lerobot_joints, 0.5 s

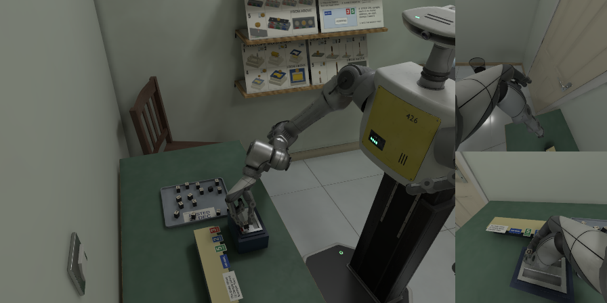R joints 19 33 -36 126 25 -73 82, 560 -86 113, -2 62 -78, 97 -17 -15, 4, tips 16 36 134, 17 63 135, 7 49 68, -11 46 60. L joints 16 126 15 113 -83 76 -45, 501 379 583, 68 -32 -66, -19 -94 27, 104, tips 9 10 133, 25 -112 135, 6 -113 135, -11 -113 131. Torso joints 764. Base. Camera 888 542 939, -31 -73 -61, -92 39 0
{"right_j1.pos": 18.9, "right_j2.pos": 32.8, "right_j3.pos": -36.3, "right_j4.pos": 126.0, "right_j5.pos": 24.7, "right_j6.pos": -73.4, "right_j7.pos": 82.4, "right_grip.pos": 4, "right_thumb_x.pos": 16.1, "right_thumb_y.pos": 35.5, "right_thumb_z.pos": 134.0, "right_index_x.pos": 17.0, "right_index_y.pos": 63.3, "right_index_z.pos": 135.3, "right_middle_x.pos": 7.0, "right_middle_y.pos": 48.6, "right_middle_z.pos": 67.8, "right_ring_x.pos": -10.8, "right_ring_y.pos": 46.4, "right_ring_z.pos": 60.0, "left_j1.pos": 16.4, "left_j2.pos": 126.1, "left_j3.pos": 15.4, "left_j4.pos": 113.0, "left_j5.pos": -82.9, "left_j6.pos": 76.4, "left_j7.pos": -45.4, "left_grip.pos": 100, "left_thumb_x.pos": 8.8, "left_thumb_y.pos": 9.9, "left_thumb_z.pos": 133.1, "left_index_x.pos": 24.9, "left_index_y.pos": -112.5, "left_index_z.pos": 134.8, "left_middle_x.pos": 6.5, "left_middle_y.pos": -112.5, "left_middle_z.pos": 135.3, "left_ring_x.pos": -11.4, "left_ring_y.pos": -113.3, "left_ring_z.pos": 131.3, "t1.pos": 763.7, "forward.pos": 0.0, "left.pos": 0.0, "turn_left.pos": 0.0}

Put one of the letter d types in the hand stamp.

{"right_j1.pos": 18.8, "right_j2.pos": 32.7, "right_j3.pos": -36.4, "right_j4.pos": 125.1, "right_j5.pos": 25.0, "right_j6.pos": -73.1, "right_j7.pos": 82.1, "right_grip.pos": 0, "right_thumb_x.pos": 16.9, "right_thumb_y.pos": 50.3, "right_thumb_z.pos": 129.5, "right_index_x.pos": 19.0, "right_index_y.pos": 49.3, "right_index_z.pos": 130.3, "right_middle_x.pos": 6.9, "right_middle_y.pos": 48.1, "right_middle_z.pos": 68.1, "right_ring_x.pos": -10.8, "right_ring_y.pos": 46.2, "right_ring_z.pos": 60.2, "left_j1.pos": 16.4, "left_j2.pos": 126.1, "left_j3.pos": 15.4, "left_j4.pos": 113.0, "left_j5.pos": -82.9, "left_j6.pos": 76.4, "left_j7.pos": -45.4, "left_grip.pos": 100, "left_thumb_x.pos": 8.8, "left_thumb_y.pos": 9.9, "left_thumb_z.pos": 133.1, "left_index_x.pos": 24.9, "left_index_y.pos": -112.5, "left_index_z.pos": 134.8, "left_middle_x.pos": 6.5, "left_middle_y.pos": -112.5, "left_middle_z.pos": 135.3, "left_ring_x.pos": -11.4, "left_ring_y.pos": -113.3, "left_ring_z.pos": 131.3, "t1.pos": 763.7, "forward.pos": 0.0, "left.pos": 0.1, "turn_left.pos": 0.0}
